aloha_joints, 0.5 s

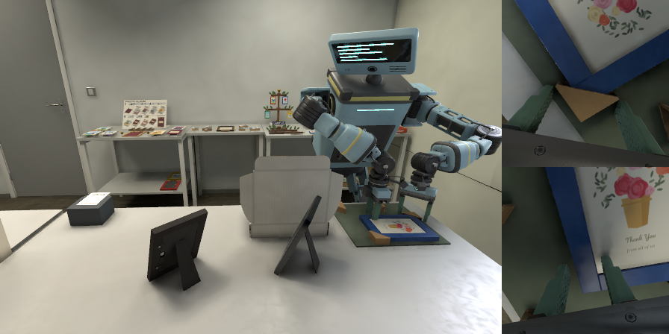R joints 122 24 -124 101 93 -59 -13, 460 -121 39, -5 -1 -100, 100 -6 -5, 40. L joints 98 24 -97 103 65 -73 35, 456 46 23, 11 -12 -99, -74 -67 0, 78. Torso joints 412. Base. Camera 1326 -647 536, -94 7 -32, 8 100 0
[1.707, 0.426, -1.691, 1.794, 1.136, -1.266, 0.607, 0.71, 2.133, 0.414, -2.168, 1.764, 1.616, -1.031, -0.219, 0.36, 0.412, 0.000, 0.000, 0.000]

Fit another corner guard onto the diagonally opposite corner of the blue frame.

[1.716, 0.433, -1.694, 1.801, 1.183, -1.316, 0.597, 0.36, 2.161, 0.445, -2.119, 1.698, 1.673, -1.097, -0.490, 0.36, 0.412, 0.000, 0.000, 0.000]
